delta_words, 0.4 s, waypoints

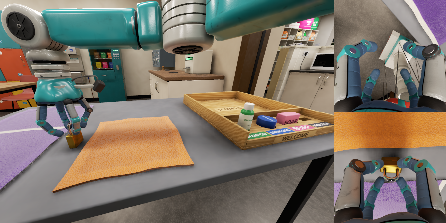R -251 153 272, 0 100 -2, -58 -1 -82, 35, tips 0 -24 123, 25 0 123, 0 25 123, -24 0 123. L -424 34 -12, 0 100 0, -23 0 97, 60, tips 0 37 123, 37 0 123, 0 -36 123, -37 0 123. Base. Camera 204, 0 37 93, 100 0 0

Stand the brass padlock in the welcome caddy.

R down 18 tipaway 0 close 8t500500500i492500500m500492500r508500500 L right 0 close 1t500501500m500500500r500500500
